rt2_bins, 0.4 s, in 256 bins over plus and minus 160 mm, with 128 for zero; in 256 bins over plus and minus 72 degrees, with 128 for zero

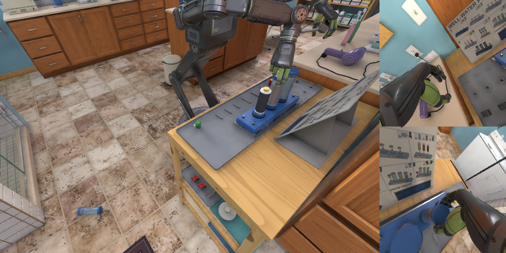R 559 -106 985, -7 16 -99, 48 -86 -17, 51, tips 13 8 124, 24 75 126, 6 75 125, -9 41 58, -21 40 52. L 495 322 1048, 4 0 -100, -100 0 -4, 41, tips 15 -19 124, 23 -74 126, 6 -75 126, -10 -40 66, -22 -39 60. Base. Camera 862 -816 1379, -57 42 -70, 62 78 -3

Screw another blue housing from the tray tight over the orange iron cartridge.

0 125 128 128 129 128 42 158 129 129 128 128 129 128 128 128 128 127 128 128 128 129 127 128 128 128 128 128 128 147 128 128 128 128 128 128 128 128 128 128 128 128 128 128 128 128 128 128
